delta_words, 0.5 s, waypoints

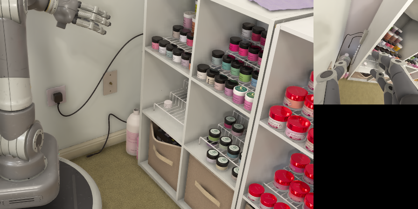R -191 540 1492, 85 42 31, 48 -41 -78, 90, tips 0 -63 181, 30 25 183, 0 51 183, -30 25 183. Camera 1247, 3 51 86, 100 -6 0

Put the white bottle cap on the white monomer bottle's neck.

R down 34 close 30t500521495i500475490m500490496r500469488
